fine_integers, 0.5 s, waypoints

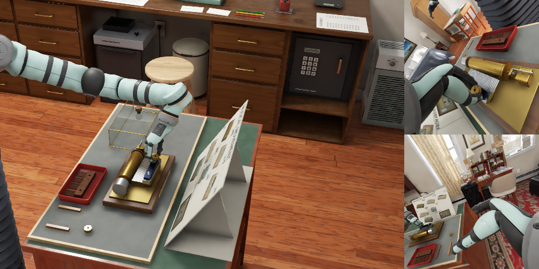R 413 -136 1078, -5 91 -41, 99 0 -10, 81, tips 13 -10 103, 18 89 104, 3 90 105. L 490 463 901, 0 1 -100, -1 100 1, 20, tips 13 -21 105, 18 -54 106, 3 -53 105. Base. Camera 1328 -486 1894, -46 67 -58, 81 59 4
41251,-13637,107847,-15387,-14468,-8816,8060,1261,-1034,10330,1782,8898,10428,339,8962,10528,48995,46255,90097,163,-31402,-96,1967,1318,-2136,10465,1815,-5399,10586,309,-5327,10495,0,0,0

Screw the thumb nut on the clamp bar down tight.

41077,-13586,107925,-15380,-14482,-8831,8060,1258,-1031,10331,1785,8896,10429,337,8961,10529,48942,46349,90299,16904,-26533,7,2645,1309,-1876,10459,1817,-5939,10566,308,-5824,10488,0,1,-3
